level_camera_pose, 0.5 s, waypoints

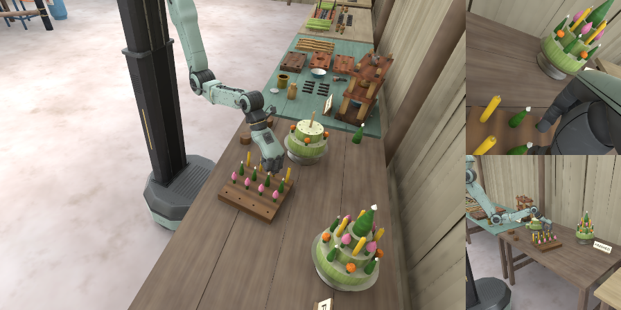R 159 712 737, 0 100 0, 53 0 -85, 11, tips 20 35 149, 21 77 150, 8 52 89, -13 48 80. Base. Camera 847, 2 66 75, 100 -2 0
R540678434500600500553500415011t500500500i500500500m500500500r500500500 B500500500

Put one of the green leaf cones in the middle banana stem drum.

R540689434500600500553500415003t500506500i500496501
